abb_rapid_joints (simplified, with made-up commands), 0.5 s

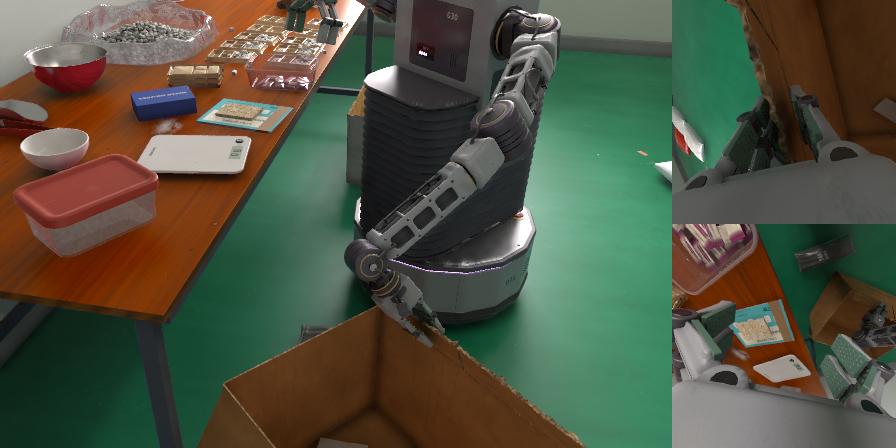R joints 128 35 -97 107 -73 90 -108, 505 -60 917, 30 0 -95, 0 100 0, 112. L joints 74 30 -114 42 85 -92 -82, 589 467 414, -45 43 -79, 86 -2 -50, 26. Torso joints 26. Camera 1419 1136 1359, -54 -64 -54, -77 64 1
T_ROB_R: MoveAbsJ [127.8,34.7,-96.7,107.5,-73.0,89.7,-108.3], v10, fine, tool0;
T_ROB_R: g_MoveTo 111.9;
T_ROB_L: MoveAbsJ [74.0,29.7,-113.6,42.2,85.2,-91.9,-81.6], v10, fine, tool0;
T_ROB_L: g_MoveTo 26.4;
Set_torso [26.1];

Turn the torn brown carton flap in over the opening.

T_ROB_R: MoveAbsJ [127.8,34.7,-96.7,107.4,-72.9,89.7,-108.4], v10, fine, tool0;
T_ROB_L: MoveAbsJ [81.0,41.0,-115.8,62.1,79.5,-80.6,-67.5], v200, fine, tool0;
T_ROB_L: g_MoveTo 64.2;
